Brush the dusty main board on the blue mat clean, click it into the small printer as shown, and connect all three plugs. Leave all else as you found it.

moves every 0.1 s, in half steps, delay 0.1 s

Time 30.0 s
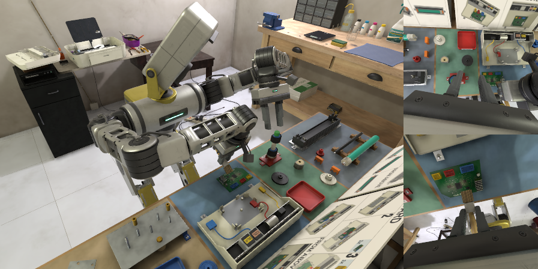C538 R521652404483596523419499441021e469601355 L560621409518588457408500461036e582603490

R513524522
R514518493
R516508479
R514504478
R514504478
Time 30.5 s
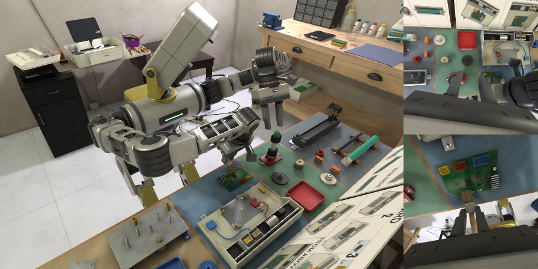C538 R525657408483596523419500441021e473604358 L560621409518588457408500461036e582603490

R516504476
R517502478
R516502479
R513496482
R506488487
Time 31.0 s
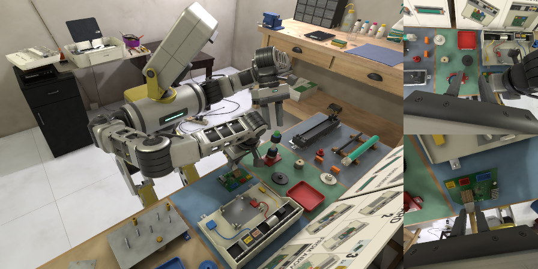C538 R529657403483596523419500441021e474605358 L560621409518588457408500461036e582603490

R488484508
R469488529
R456498541
R457508539
R480514517
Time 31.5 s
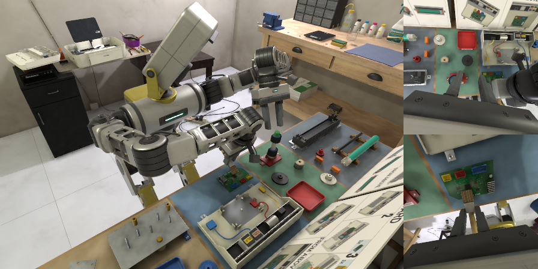C538 R525655406483596523419500441021e472603357 L560621409518588457408500461036e582603490

R504514493
R514508481
R516504479
R516502479
R516502476
